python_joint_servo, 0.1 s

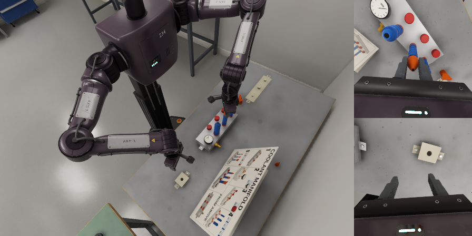R joints 85 56 -111 110 -67 -11 122, 405 -249 972, 0 0 -100, 34 -94 0, 68. L joints 99 28 -116 103 -66 2 30, 445 104 1027, 0 0 -100, -72 70 0, 24. Torso joints 892. Base. Camera 670 -380 1848, -42 31 -85, 73 67 -12
right.servo_j([1.479, 0.985, -1.932, 1.921, -1.168, -0.200, 2.125])
right.gripper.move(0.068)
left.servo_j([1.722, 0.485, -2.032, 1.805, -1.160, 0.036, 0.529])
left.gripper.move(0.024)
torso.move(0.892)
base.move(0.000, 0.000, 0.000)

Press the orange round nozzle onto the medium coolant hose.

right.servo_j([1.479, 0.984, -1.932, 1.918, -1.168, -0.198, 2.124])
left.servo_j([1.702, 0.479, -2.041, 1.789, -1.147, 0.024, 0.520])
left.gripper.move(0.012)
